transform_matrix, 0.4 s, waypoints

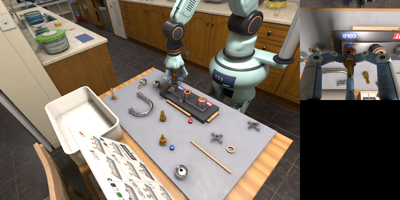R 402 -97 974, 0 0 -100, 49 87 0, 20, tips 0 -19 131, 16 8 132, -14 9 132. Base. Camera 896 406 1472, -41 -63 -66, -77 62 -12
matrix: -0.871 0.490 0.003 0.402 0.490 0.871 0.002 -0.097 -0.002 0.003 -1.000 0.974; gripper: 0.020; thumb: 0.000 -0.019 0.131; index: 0.016 0.008 0.132; middle: -0.014 0.009 0.132
base: 0.000 0.000 0.000

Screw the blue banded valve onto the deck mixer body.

matrix: -0.872 0.490 0.004 0.402 0.490 0.872 0.003 -0.098 -0.002 0.005 -1.000 0.969; gripper: 0.006; thumb: 0.000 -0.008 0.124; index: -0.002 0.003 0.120; middle: 0.000 -0.003 0.120
